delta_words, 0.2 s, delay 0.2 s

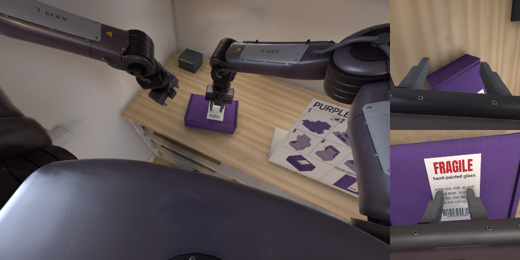R 101 541 401, 0 100 0, 98 0 -20, 36. L -104 460 412, 8 88 46, 57 -42 70, 80. Base. Camera 630, 0 88 47, 100 0 0

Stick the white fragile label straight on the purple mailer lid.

R left 5 up 6 near 33 tipaway 0 L left 14 up 1 away 10 tipnear 3 cw 5 tipleft 2 B500500500
